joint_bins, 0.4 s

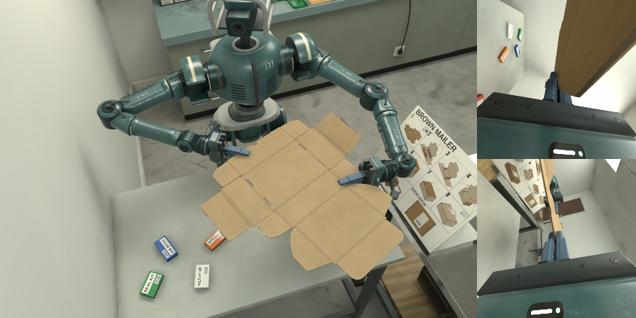R joints 87 79 -98 135 -102 -5 -84, 420 -116 359, 54 84 -4, 4 2 100, 3. L joints 80 36 -84 49 -5 76 -7, 608 140 336, 2 -100 0, -2 0 100, 2. Torso joints 459. Base. Camera 1217 -277 1284, -64 11 -76, 25 96 -8

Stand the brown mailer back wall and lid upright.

128 121 169 131 116 187 191 0 130 126 131 124 115 133 110 0 128 128 128 128
